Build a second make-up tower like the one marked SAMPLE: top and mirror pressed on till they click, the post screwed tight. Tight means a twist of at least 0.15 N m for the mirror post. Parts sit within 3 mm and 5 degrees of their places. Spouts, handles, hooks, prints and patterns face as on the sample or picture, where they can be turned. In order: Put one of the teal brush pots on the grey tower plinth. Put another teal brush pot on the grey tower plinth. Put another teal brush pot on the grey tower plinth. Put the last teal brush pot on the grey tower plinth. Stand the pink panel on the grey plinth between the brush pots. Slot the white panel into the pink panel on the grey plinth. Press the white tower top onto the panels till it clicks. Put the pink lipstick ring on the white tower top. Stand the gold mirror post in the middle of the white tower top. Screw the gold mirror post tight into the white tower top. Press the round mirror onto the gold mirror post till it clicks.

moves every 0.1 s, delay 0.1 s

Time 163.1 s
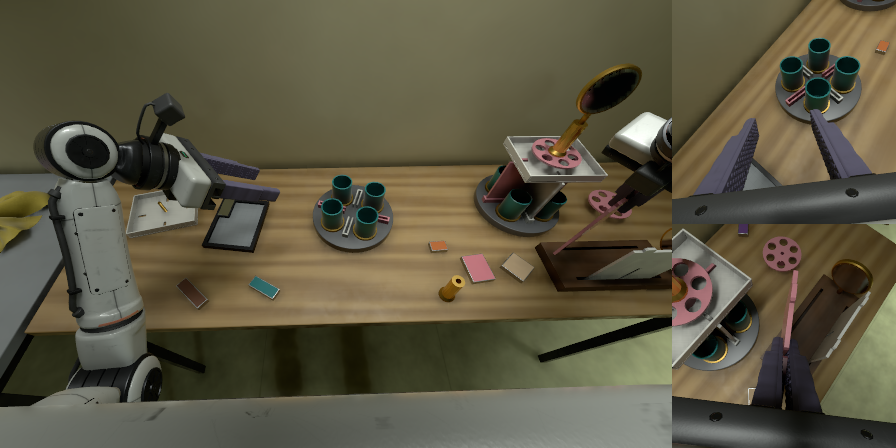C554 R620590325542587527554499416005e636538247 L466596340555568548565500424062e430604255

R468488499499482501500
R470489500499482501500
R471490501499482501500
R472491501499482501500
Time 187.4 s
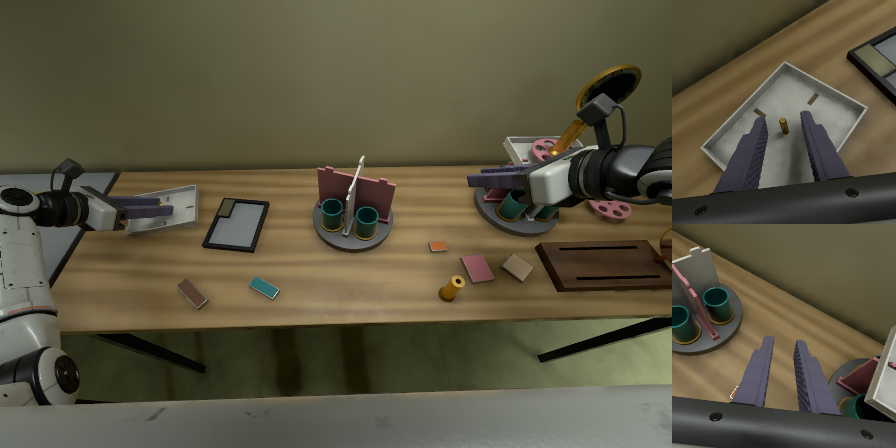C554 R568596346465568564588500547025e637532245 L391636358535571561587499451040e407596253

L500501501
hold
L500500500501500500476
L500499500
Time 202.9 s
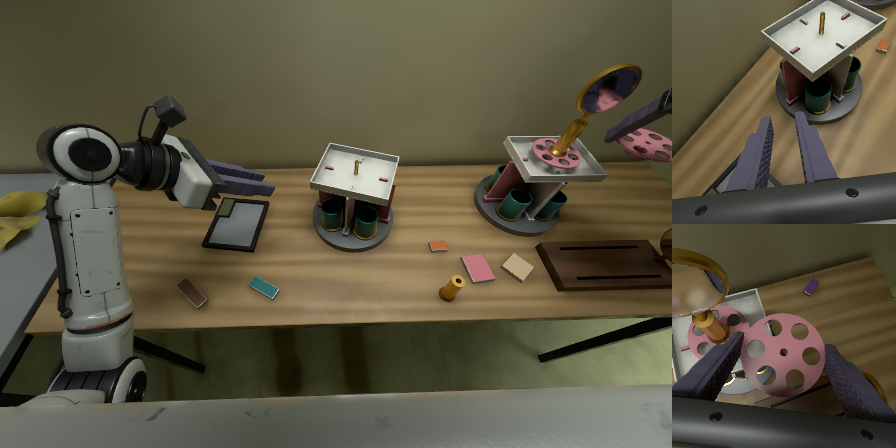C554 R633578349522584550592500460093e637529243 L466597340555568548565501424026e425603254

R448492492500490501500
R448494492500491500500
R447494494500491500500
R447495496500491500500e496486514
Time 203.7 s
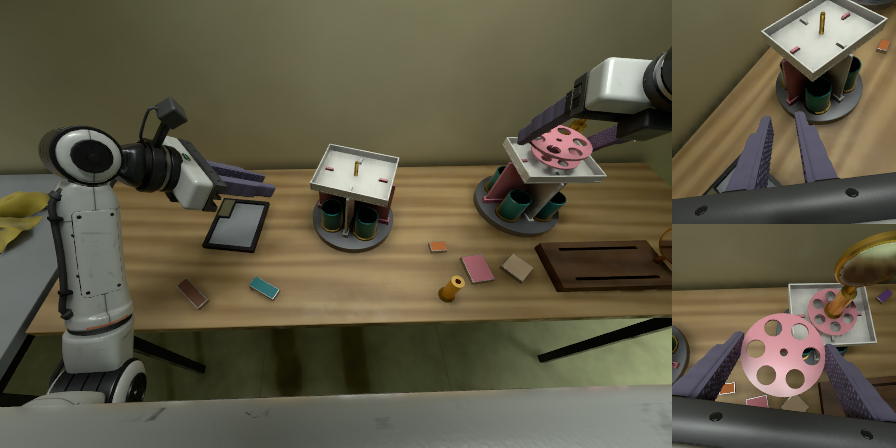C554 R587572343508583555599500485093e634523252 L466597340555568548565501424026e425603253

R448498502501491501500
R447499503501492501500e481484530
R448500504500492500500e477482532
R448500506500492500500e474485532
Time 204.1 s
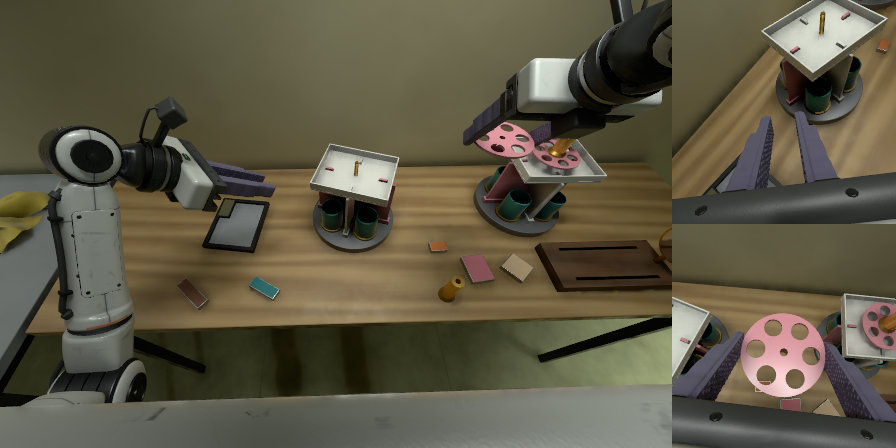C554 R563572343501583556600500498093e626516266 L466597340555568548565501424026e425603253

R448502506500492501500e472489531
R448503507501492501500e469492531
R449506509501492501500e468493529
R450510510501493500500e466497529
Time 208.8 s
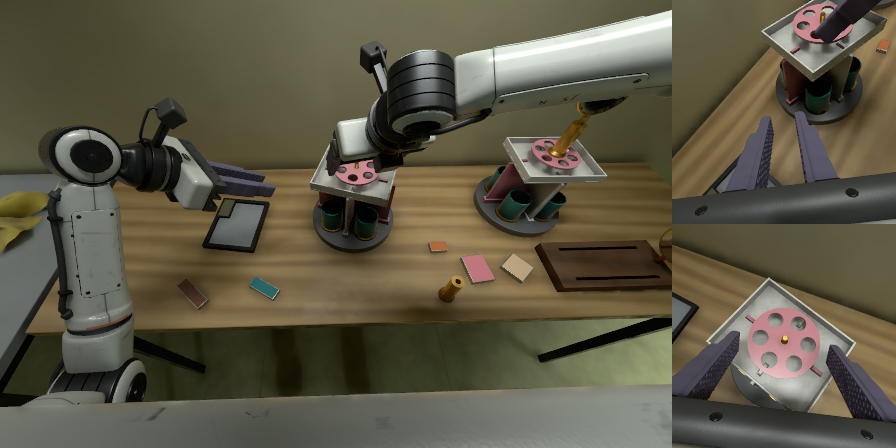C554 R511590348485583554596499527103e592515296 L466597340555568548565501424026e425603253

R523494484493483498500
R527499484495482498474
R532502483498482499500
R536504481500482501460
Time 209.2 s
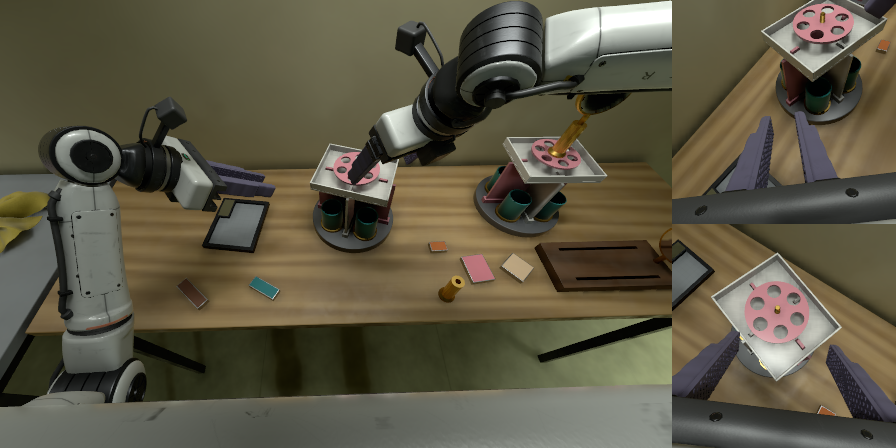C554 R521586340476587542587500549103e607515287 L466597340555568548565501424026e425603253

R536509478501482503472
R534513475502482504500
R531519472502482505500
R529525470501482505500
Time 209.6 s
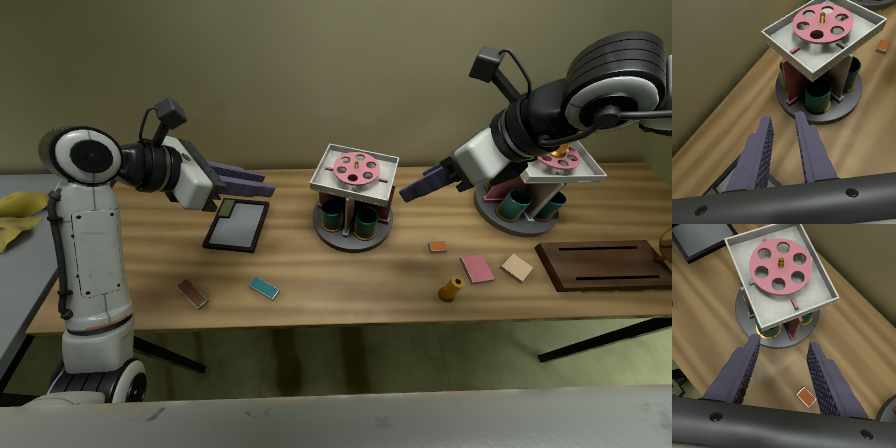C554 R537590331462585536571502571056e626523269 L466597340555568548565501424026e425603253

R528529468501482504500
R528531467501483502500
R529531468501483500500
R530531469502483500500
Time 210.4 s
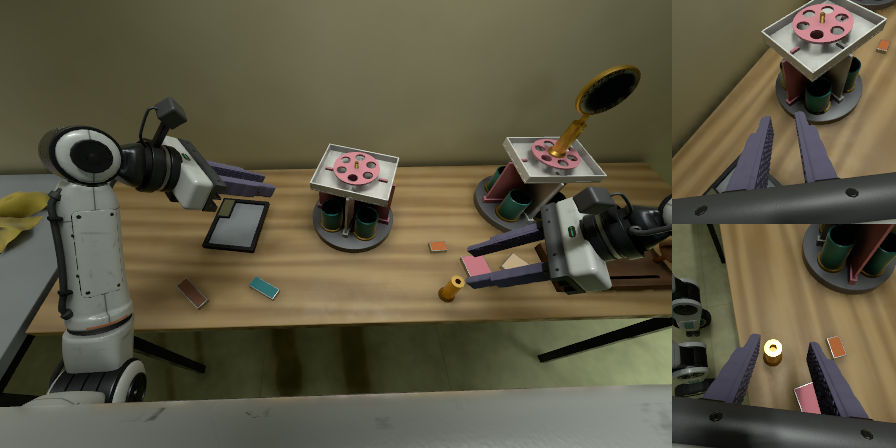C554 R563615305444582515528501596056e639536234 L466597340555568548565501424026e425603254

R506506495501496499500
hold
hold
hold
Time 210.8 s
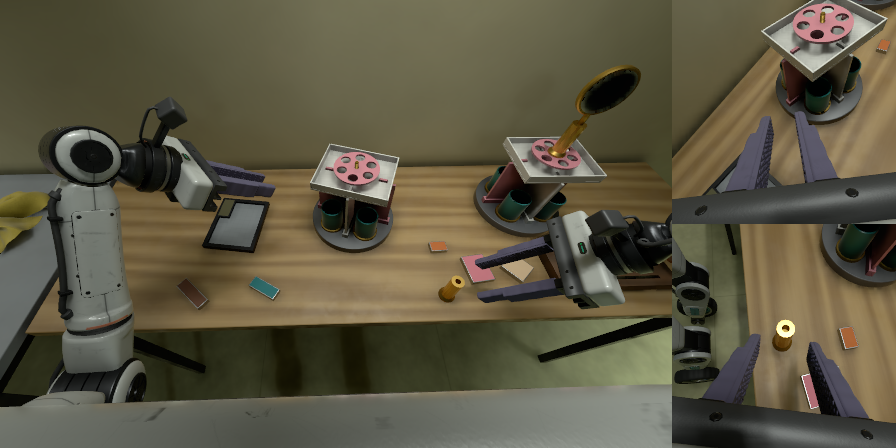C554 R566618301444582513522500598056e639536232 L466597340555568548565501424026e425603253

R497503501
R493509502
R488517503
R485522504
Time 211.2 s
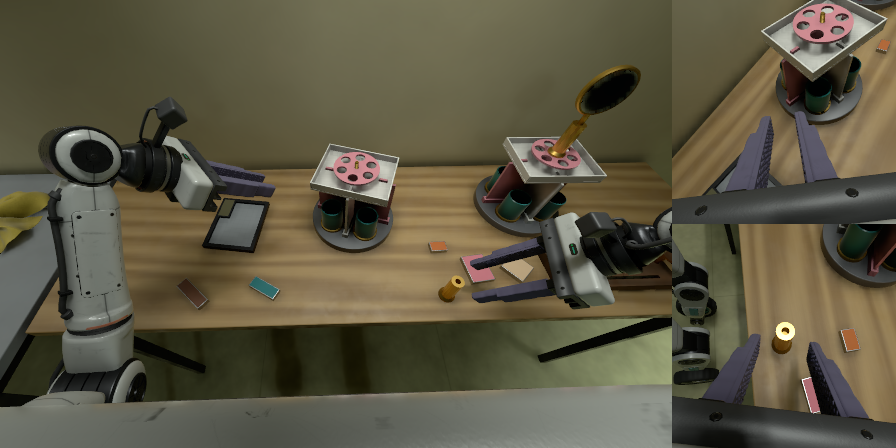C554 R564621302444582513522500598056e639536234 L466597340555568548565501424026e425603253

R484522504500501500500
R486521503500501500485e497500525
R490515503e495500520
R494509503e497502511
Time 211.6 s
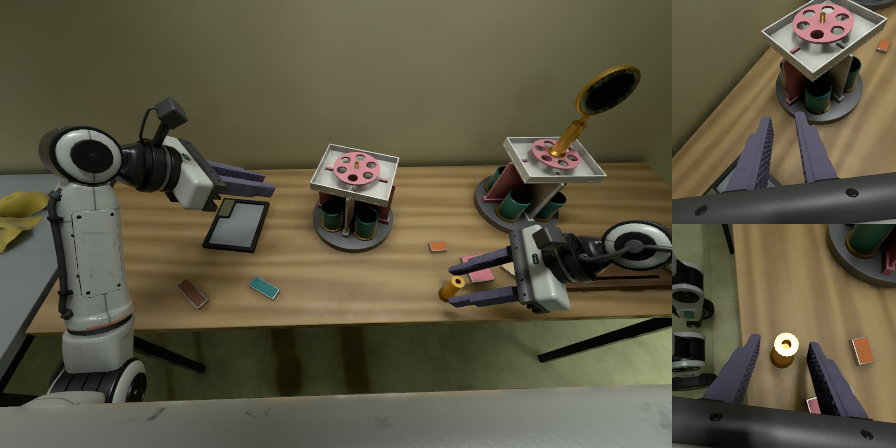C554 R557630303444582513522500597054e637537245 L466597340555568548565501424026e425603253

R497505500e498503505
R499501500500500500500e500500501
Re499501501
R500500500500500500460
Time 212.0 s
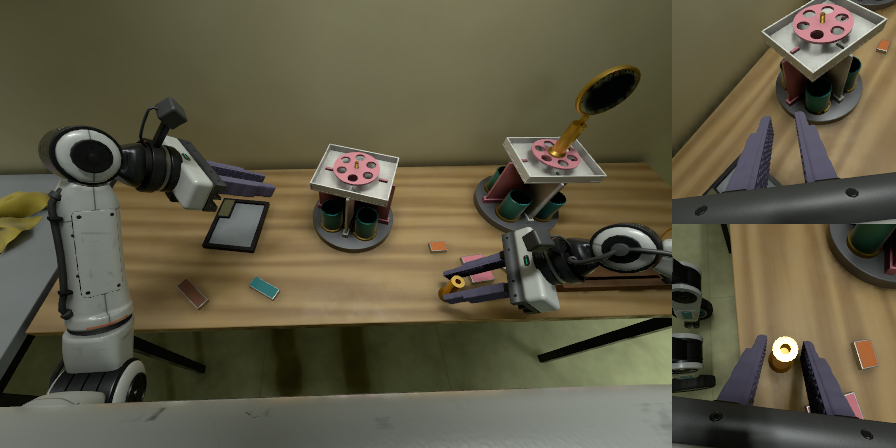C554 R556632304444582513522500597041e636537248 L466597340555568548565501424026e425603253

hold
hold
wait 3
R500493500
R499485501
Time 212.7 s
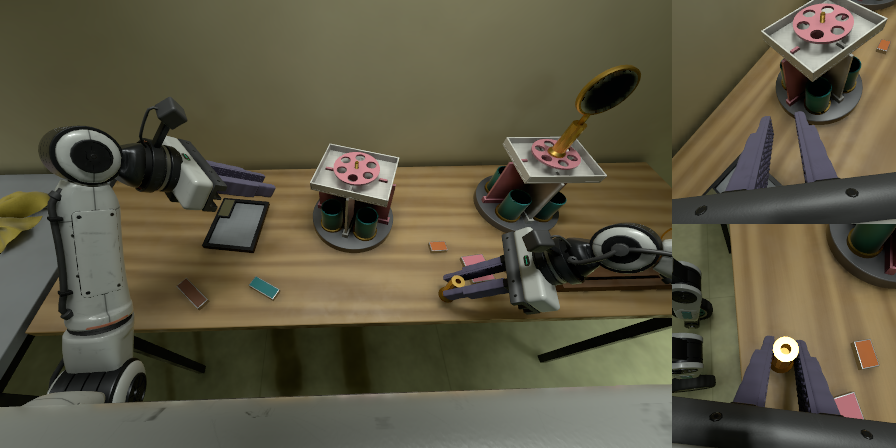C554 R556632304444582513522500597024e636537247 L466597340555568548565501424026e425603253

R494474506500503500500
R490465511500506500500
R485459517500509500500
R480457521500512500500
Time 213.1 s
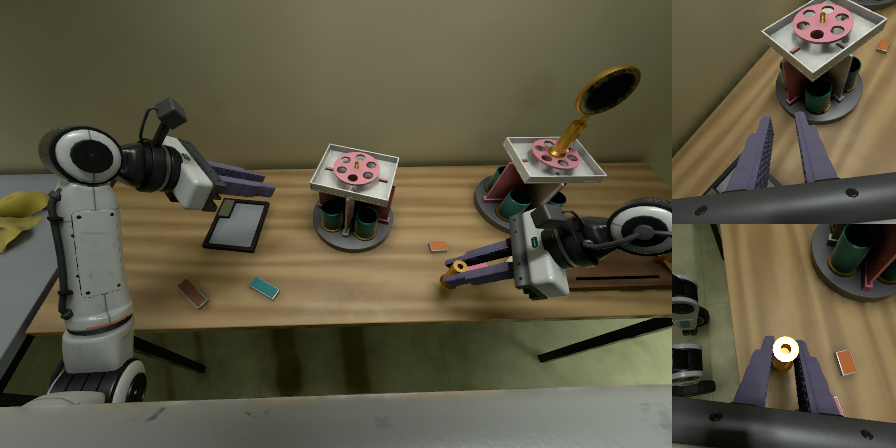C554 R553619307445582516529500596024e637536245 L466597340555568548565501424026e425603253

R478456523500513500500
R478457524500514501500
R477458525500514501500
R475460527500514501500e488481531
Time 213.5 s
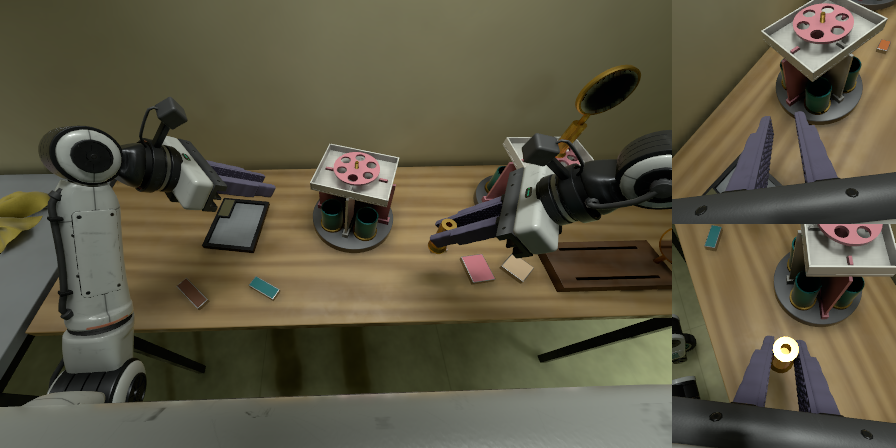C554 R544600318450582527547500588024e635532251 L466597340555568548565501424026e425603253

R472465530500514500500
R470471533500515500500
R468476535500515501500
R467478536500515501500
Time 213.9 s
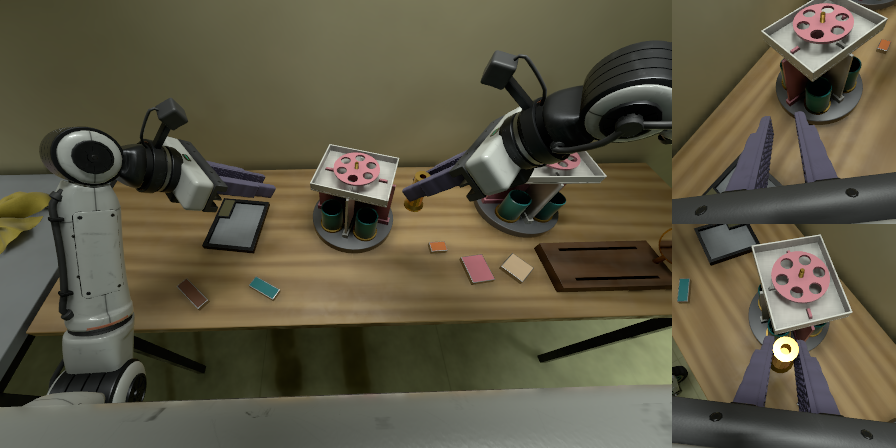C554 R531586331457582537565500576024e627524268 L466598340555568548565501424026e425603253

R466482537500516501500e460479540
R465488537500516500500e456482538
R468496536501516500500e454488534
R472503532501515500500
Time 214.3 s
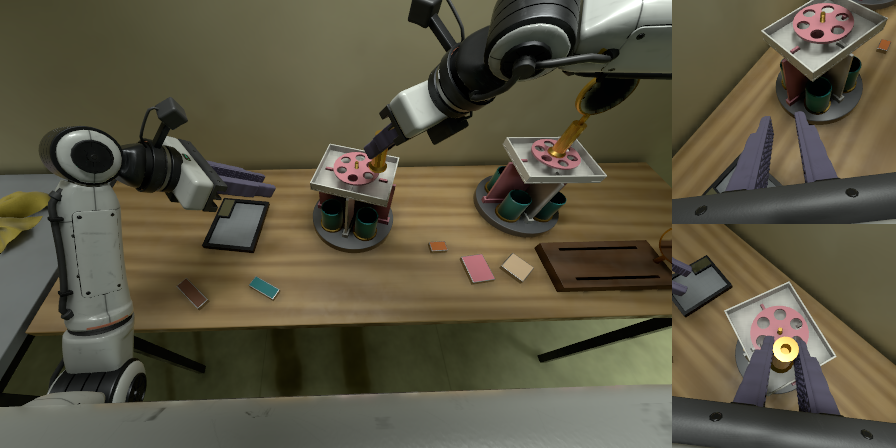C554 R515579347467583546581501558024e609515286 L466598340555568548565501424026e425603253

R483509520501509500500
R493512508501504500500
R500509502
hold
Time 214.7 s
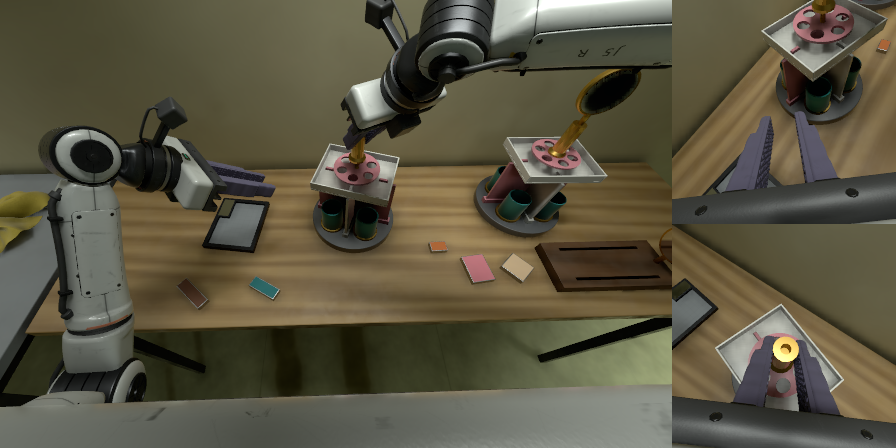C554 R508582355473582550588500548024e596514294 L466597340555568548565501424026e425603253

hold
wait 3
R501500500
hold
hold
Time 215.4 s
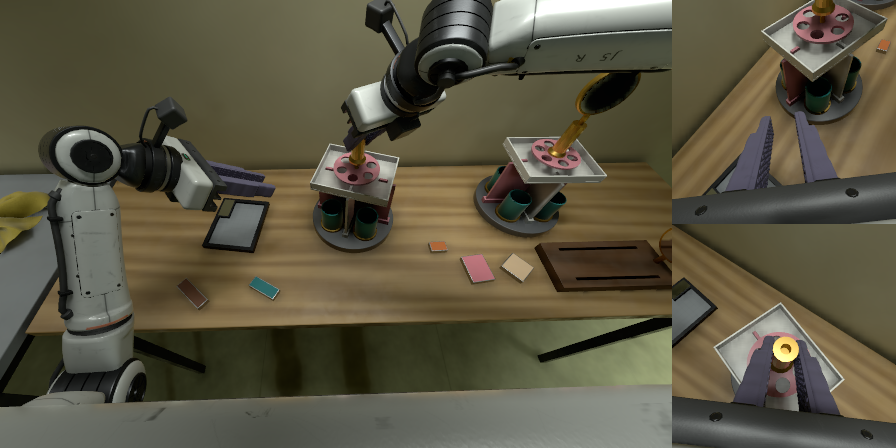C554 R509583355473582550588500548024e596515294 L466597340555568548565501424026e425603253

hold
R500501499
R499503499
R499505500
R499506500
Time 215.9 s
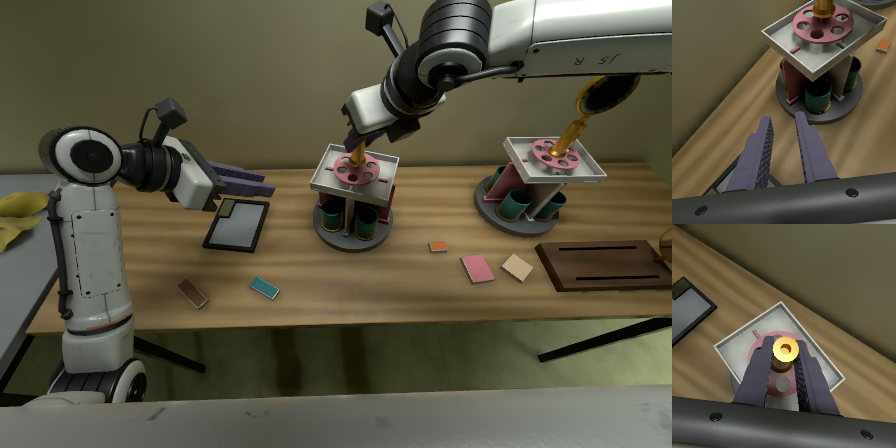C554 R509584354473582550588500548024e596515294 L466597340555568548565501424026e425603253

R500506500
R500505499
R500505499500500501500
R500505500
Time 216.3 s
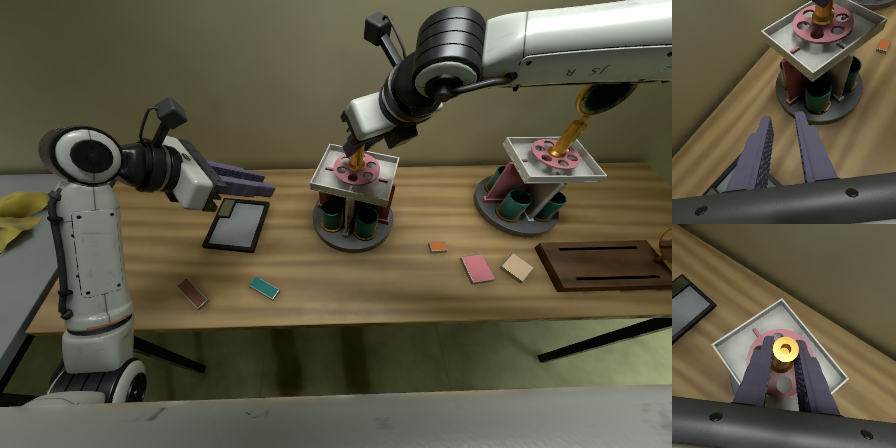C554 R508586354473582550588500548024e596516295 L466597340555568548565501424026e425603253

R500503500
R500503500
hold
R500500500500500500500
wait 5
R500500500500500500514
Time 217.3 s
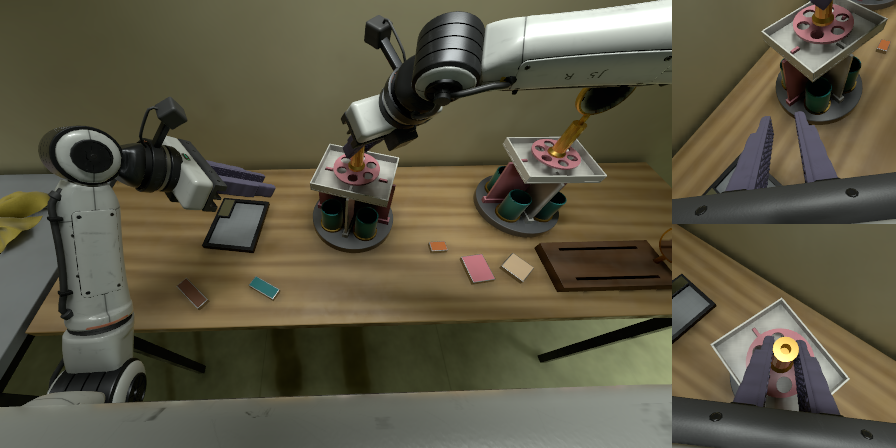C554 R509587354473582551588500548024e596517295 L466597340555568548565501424026e425603253

hold
hold
hold
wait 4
R500501500498499499500
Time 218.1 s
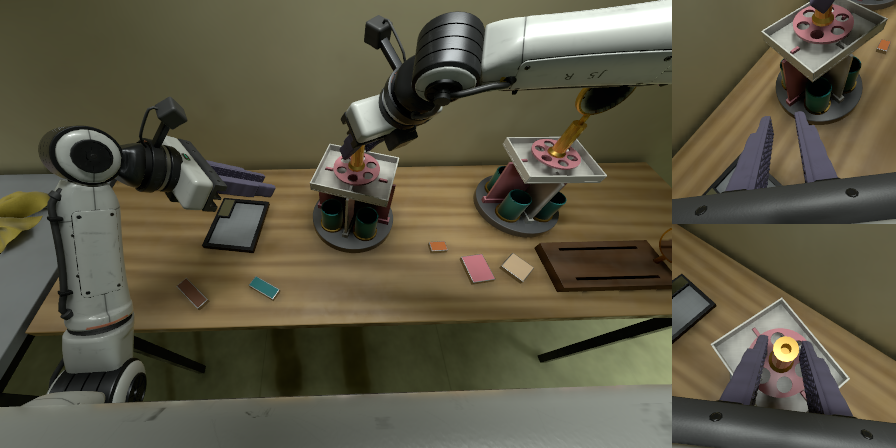C554 R509587354473582551588500548038e596517295 L466597340555568548565501424026e425603253

R500501500496497498500
R500501499493495496500
R500501498491493494500
R500501498489491493500
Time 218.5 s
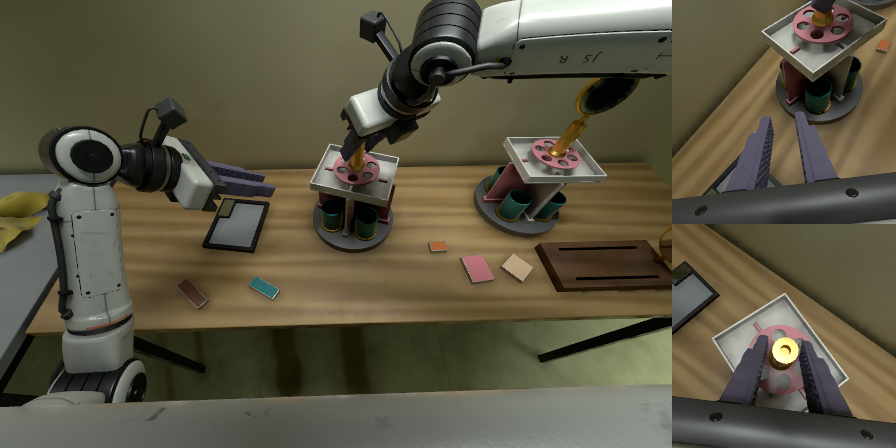C554 R509587354474587542585500553038e595516295 L466597340555568548565501424026e425603253

R500501498488490492500
R500501498488489491500
R501501498488489490500
R501501498489490490500
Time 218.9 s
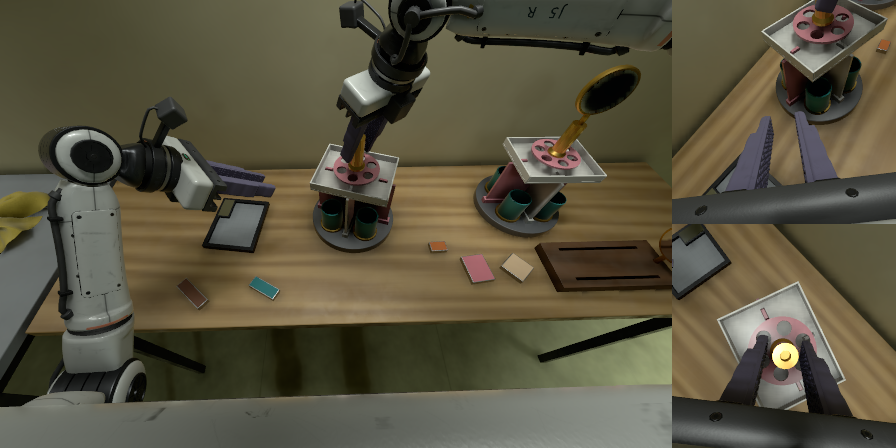C554 R509588353481596522575500566038e587516299 L466597340555568548565501424026e425603253

R502501499489490490500
R502501499490490490500
R502500499492491491500
R502499499495494493500
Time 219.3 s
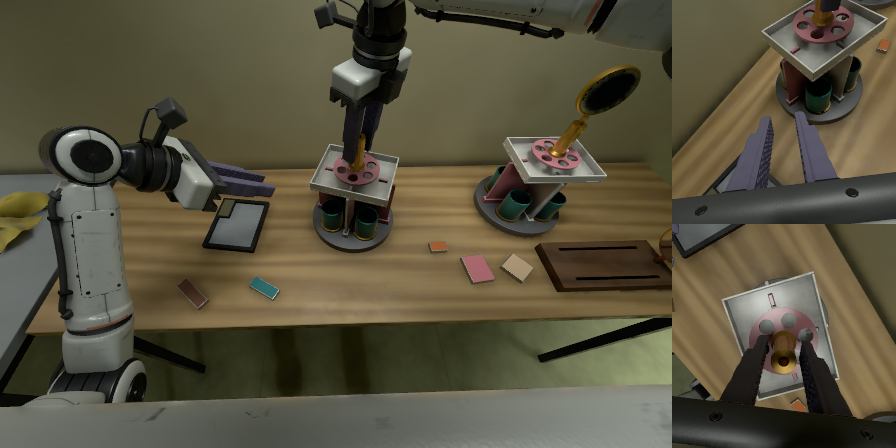C554 R509588353494600504565501576038e574517302 L466597340555568548565501424026e425603253

R501500499497497495500
hold
hold
R501499501500500500500
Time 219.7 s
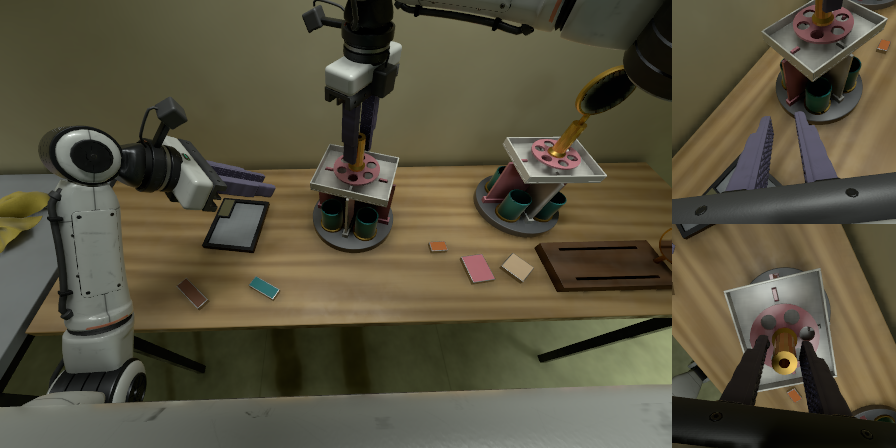C554 R510588352500600500561500579038e567517303 L466597340555568548565501424026e425603253

hold
R500500500
hold
R500500500
R500500500501500500480
hold
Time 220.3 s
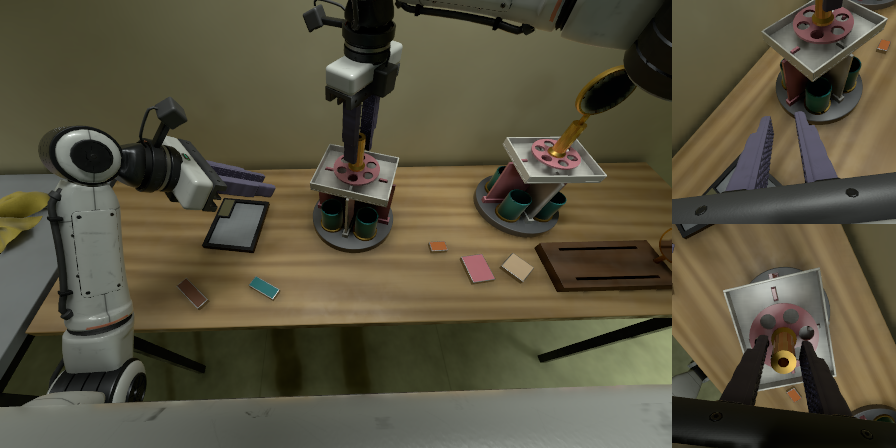C554 R510588352500600500561500579038e567517303 L466597340555568548565501424026e425603253

hold
hold
hold
hold
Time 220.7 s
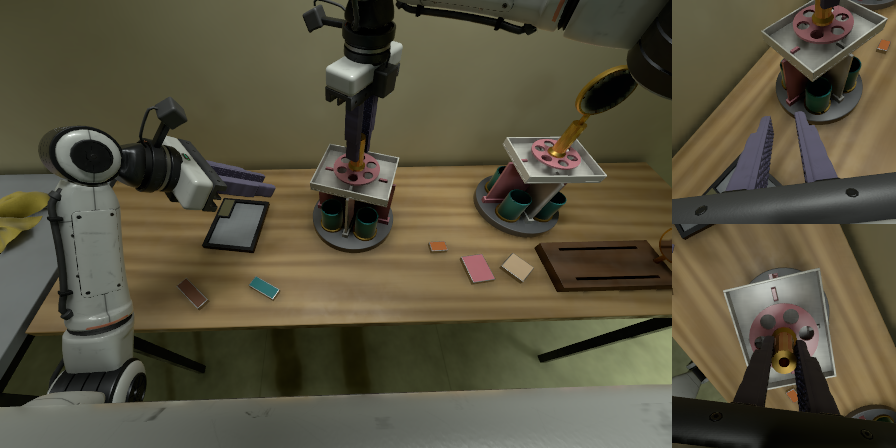C554 R510588352500600501561500579024e567517303 L466597340555568548565501424026e425603253

R500499500500502500500
R500500500500516500490
R500500500500532500500
R500500500500542500500
R500500500500547500500
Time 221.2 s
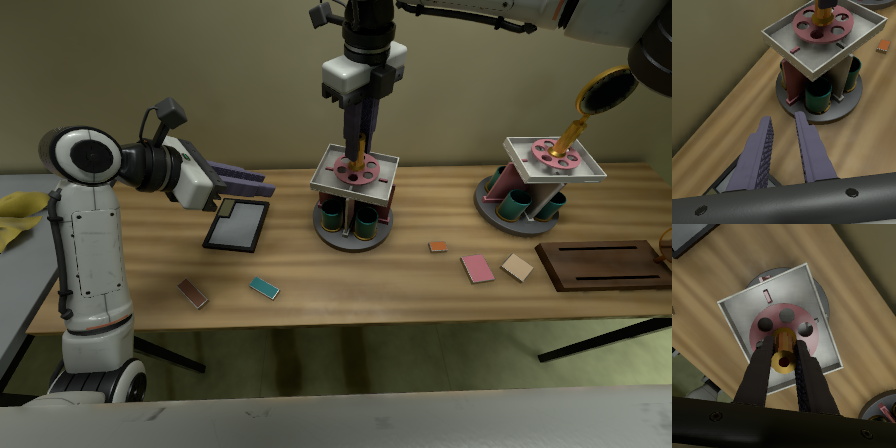C554 R510588352500600501579500562024e567517303 L466597340555568548565501424026e425603253

R500500500499550500500
R500500500499551500500e497493498
R500500500500550500500
R500500500500550501500
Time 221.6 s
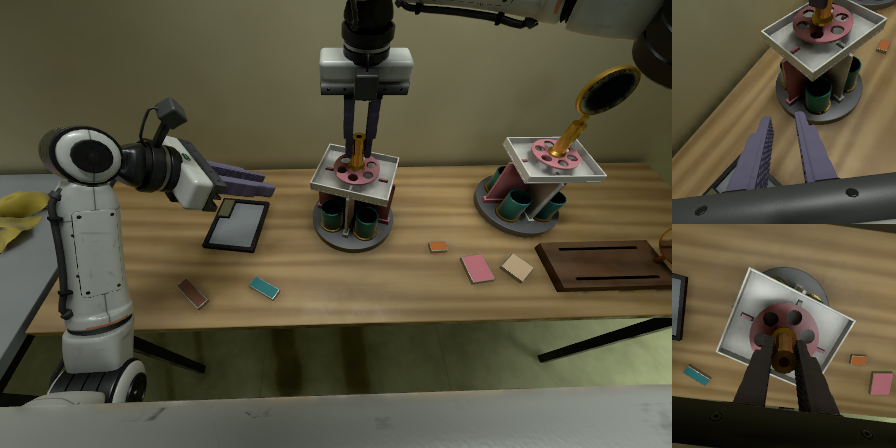C554 R510588352500600500600500492024e566514303 L466597340555568548565501424026e425603253

R500500500500551501500
R499500500500551501500
R499500500500550501500
R499500500500550501500
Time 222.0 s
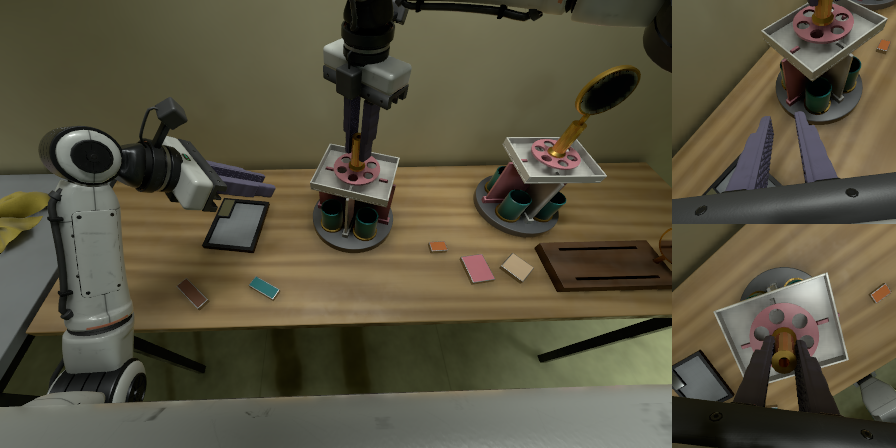C554 R510588352500600501565500424024e565512302 L466598340555568548565501424026e425603253

R500500500500550501500
R500500500500550501500
R500500500500545501500
R500500500500538501500e498492497
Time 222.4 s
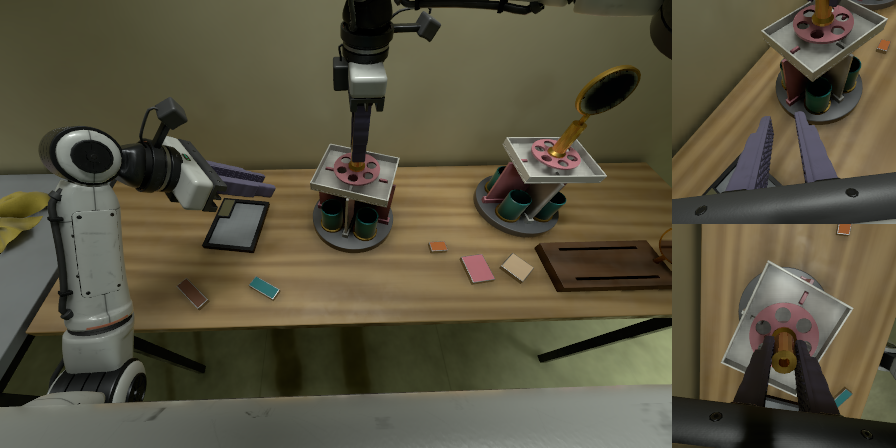C554 R510588352501600500495500400024e564510301 L466598340555568548565501424026e425603253

R500500500500522501500
R500500500500507501500
hold
hold
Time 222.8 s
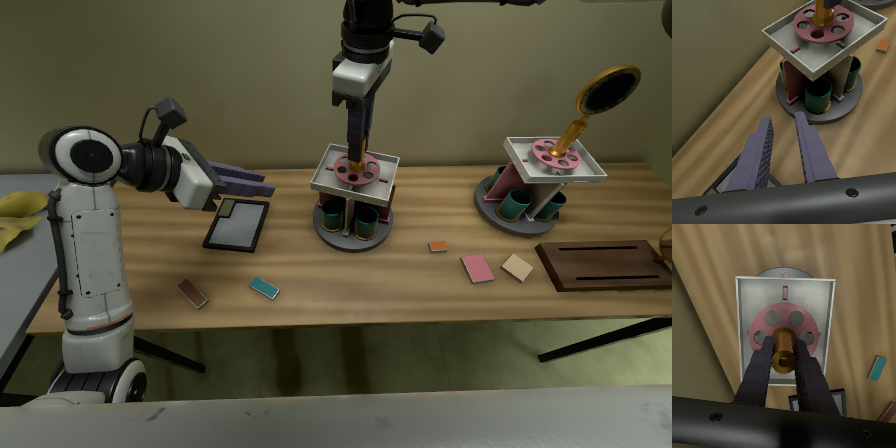C554 R510588352500600500460500408024e563508301 L466597340555568548565501424026e425603253

R499500500500500501511
hold
hold
hold
hold
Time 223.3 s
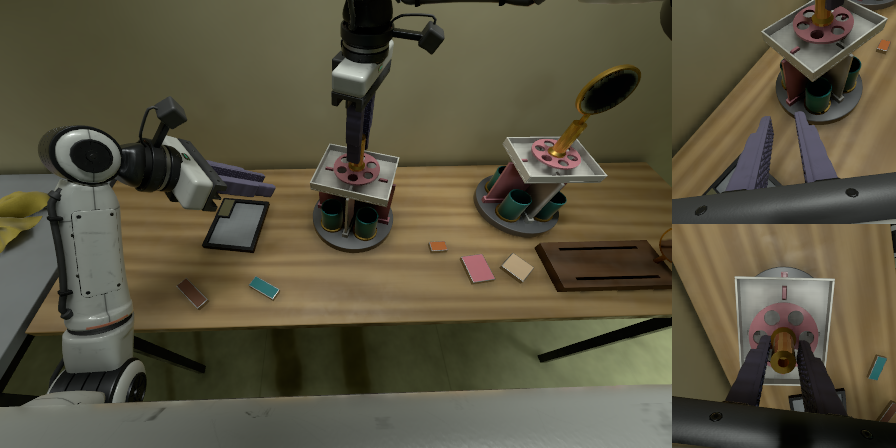C554 R510588352500600500460500408035e563508301 L466597340555568548565501424026e425603254

hold
R500500500500491500500
R500500500501475500500
R500500500501462500500
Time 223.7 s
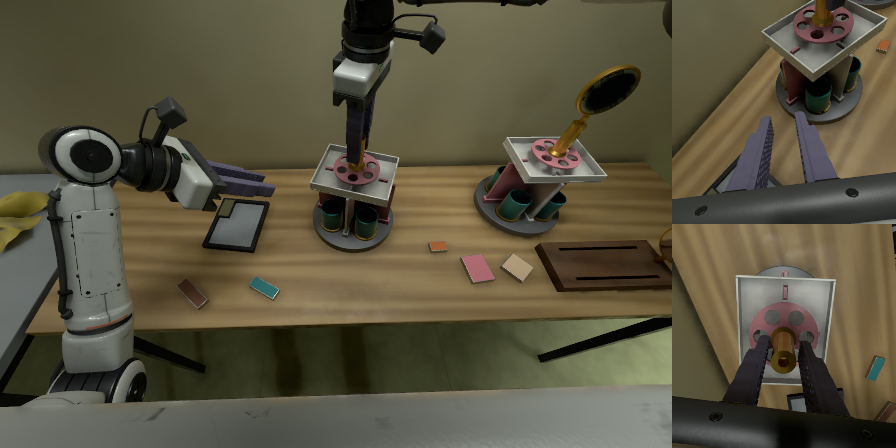C554 R510588352500600500465500406035e563508301 L466597340555568548565501424026e425603254

R500500500500454500500
R501500500500450500500
R501500500500448500500
R500500500500448499500
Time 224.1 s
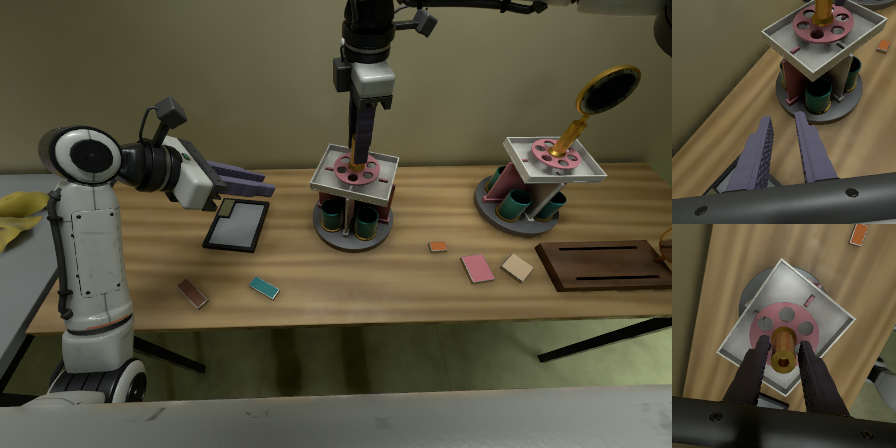C554 R510588352499600500530501405035e565511302 L466597340555568548565501424026e425603253

R499500500501448500500
R499500500501448500500
R501500500500449500500
R500500500500449500500
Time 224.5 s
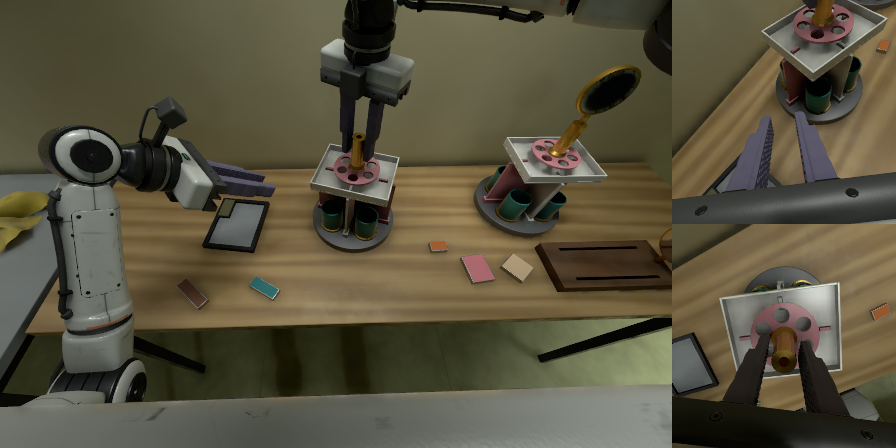C554 R510587352500600501589501455035e566513302 L466597340555568548565501424026e425603253

R500500501500448500500
R500500500500448500500
R500501500501449500500
R500500500501449500500e501502501
